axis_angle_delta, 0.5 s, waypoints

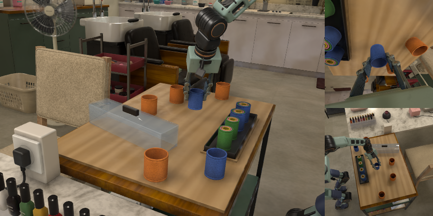R 553 -57 102, 23 -40 -89, 87 50 0, 48. Base. Camera 231 885 443, 40 -84 -37, -90 -44 4

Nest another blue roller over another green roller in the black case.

position: -8.6 4.6 4.1; rotation: -0.30 0.84 -0.44 0.4; gripper: 3.8
